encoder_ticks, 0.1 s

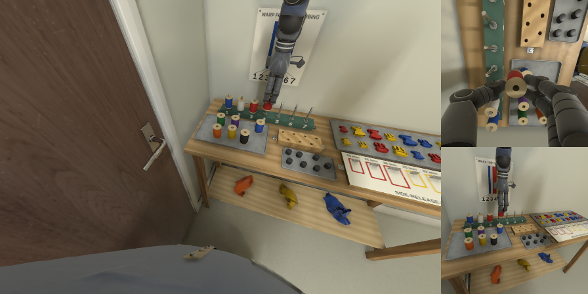R joints 126 17 -120 97 -68 33 -12, 773 -21 178, -3 1 -100, -100 2 3, 30, tips 0 -26 176, 15 26 178, -15 26 178. Torso joints 588. Base. Camera 131 18 541, 63 18 -76, 28 -96 0
3484,2241,682,3150,1279,2427,1916,30,0,-26,176,15,26,178,-15,26,178,588,0,0,2048

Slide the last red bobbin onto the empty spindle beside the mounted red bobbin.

3480,2210,662,3058,1264,2455,1850,15,0,-3,167,15,7,171,-15,7,171,588,0,0,2048
